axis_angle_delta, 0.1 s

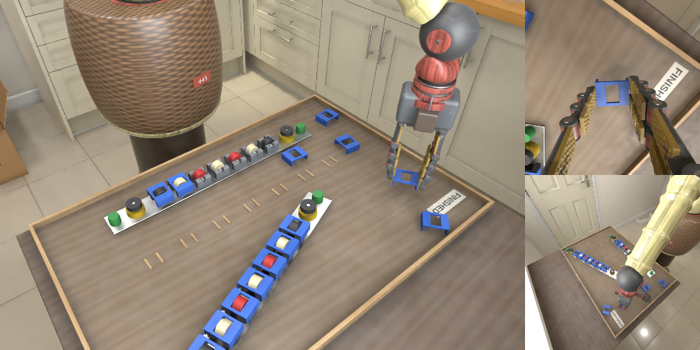R 773 -8 58, 0 0 -100, 93 36 0, 44. Base. Camera 940 -641 599, -48 57 -67, 78 63 -2

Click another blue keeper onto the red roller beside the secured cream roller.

position: -3.3 -2.3 1.5; rotation: 0.01 0.07 -1.00 3.5; gripper: 3.5
base: 0.0 0.0 0.0
